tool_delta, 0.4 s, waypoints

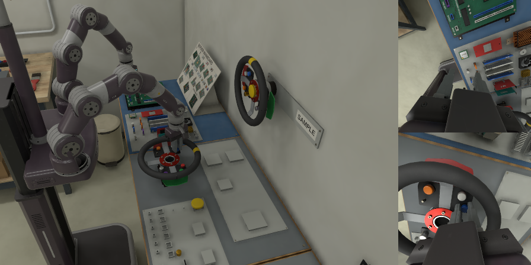R -81 989 1163, 0 100 1, 78 -1 63, 17. L -349 888 1535, 1 100 0, 97 -1 -24, 46. Base. Camera 1951, 1 61 79, 100 -2 0

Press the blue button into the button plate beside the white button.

R500500498500500500515 L500500500500500500500 B500500500
